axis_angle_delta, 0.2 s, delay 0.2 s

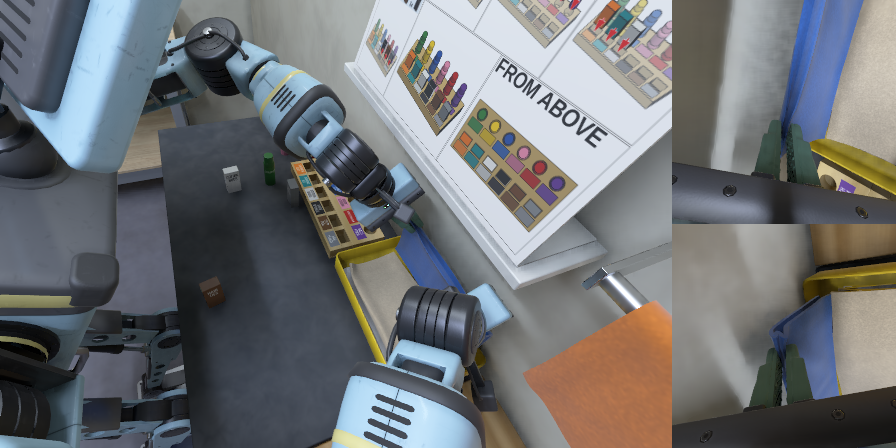R 668 -286 959, 67 14 -73, -74 0 -68, 7. L 666 -85 961, 66 -15 -73, -74 0 -67, 8. Base. Camera 348 -407 1440, 29 58 -77, 93 -35 9

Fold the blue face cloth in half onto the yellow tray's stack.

right position: -2.0 2.1 1.5; rotation: 0.09 -1.00 0.00 2.6; gripper: 0.4
left position: -1.9 2.3 1.5; rotation: 0.19 -0.98 -0.04 2.0; gripper: 0.8
base: 0.0 0.0 0.0
